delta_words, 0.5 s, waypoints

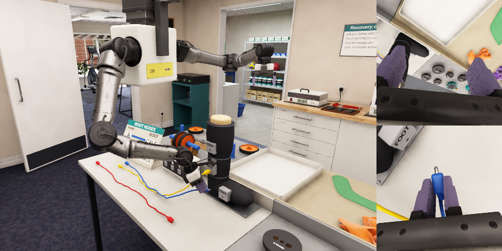R 62 578 933, 48 87 1, 3 -1 -100, 16. L 414 182 1346, 4 100 -9, 94 -7 -32, 94. Base. Camera 1517, 0 30 95, 100 0 0

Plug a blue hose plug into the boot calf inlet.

R left 17 up 106 away 76 ccw 34 close 16 L right 0 B500500500
